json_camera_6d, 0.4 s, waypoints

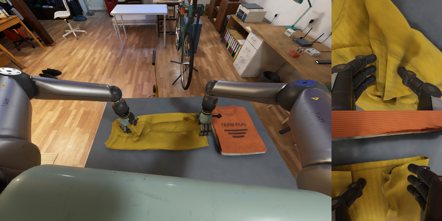R 242 120 762, 1 75 66, 5 66 -75, 79, tips 0 -49 145, 23 48 146, 0 48 147, -23 47 147. L -235 109 773, 0 57 82, 72 -57 40, 40, tips 0 30 145, 23 -28 146, 0 -28 146, -23 -28 146. Base. Head 5 55. Camera 735, 0 -57 -82
{"right": {"position": [0.242, 0.120, 0.762], "rotation": [0.999, -0.042, 0.030, 0.051, 0.655, -0.754], "gripper": 0.079, "thumb": [0.000, -0.049, 0.145], "index": [0.023, 0.048, 0.146], "middle": [0.000, 0.048, 0.147], "ring": [-0.023, 0.047, 0.147]}, "left": {"position": [-0.235, 0.109, 0.773], "rotation": [-0.697, -0.589, 0.408, 0.717, -0.574, 0.396], "gripper": 0.040, "thumb": [0.000, 0.030, 0.145], "index": [0.023, -0.028, 0.146], "middle": [0.000, -0.028, 0.146], "ring": [-0.023, -0.028, 0.146]}, "base": [0.000, 0.000, 0.000], "head": [0.088, 0.958]}

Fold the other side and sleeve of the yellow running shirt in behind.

{"right": {"position": [0.242, 0.120, 0.762], "rotation": [0.999, -0.042, 0.030, 0.051, 0.655, -0.754], "gripper": 0.080, "thumb": [0.000, -0.050, 0.145], "index": [0.023, 0.048, 0.146], "middle": [0.000, 0.048, 0.147], "ring": [-0.023, 0.048, 0.147]}, "left": {"position": [-0.235, 0.109, 0.773], "rotation": [-0.697, -0.589, 0.408, 0.717, -0.574, 0.396], "gripper": 0.026, "thumb": [0.000, 0.022, 0.145], "index": [0.023, -0.021, 0.146], "middle": [0.000, -0.021, 0.146], "ring": [-0.023, -0.021, 0.146]}, "base": [0.000, 0.000, 0.000], "head": [0.088, 0.958]}
